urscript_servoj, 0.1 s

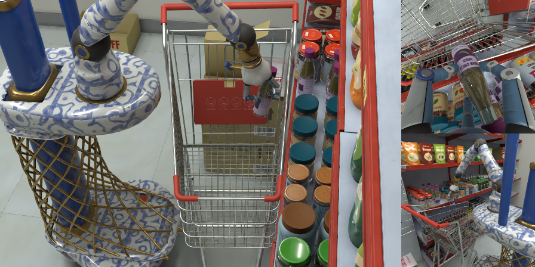R joints 12 32 17 110 3 24 -43, 560 60 442, 25 18 -95, 70 64 31, 42, tips 0 -27 145, 29 15 147, -24 14 146. Torso joints 578. Base. Camera 669 -1261 1593, -17 69 -70, 98 19 -5
servoj([0.2009, 0.5554, 0.2923, 1.9169, 0.0512, 0.4255, -0.7510])
rq_move(179)
set_thumb([0.000, -0.027, 0.145])
set_index([0.029, 0.015, 0.147])
set_middle([-0.024, 0.014, 0.146])
set_torso([0.578])
set_base([0.000, 0.000, 0.0000])

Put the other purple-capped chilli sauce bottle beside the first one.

servoj([0.1981, 0.5550, 0.2921, 1.9089, 0.0518, 0.4329, -0.7479])
rq_move(206)
set_thumb([0.000, -0.005, 0.135])
set_index([-0.007, -0.003, 0.126])
set_middle([0.008, 0.002, 0.129])
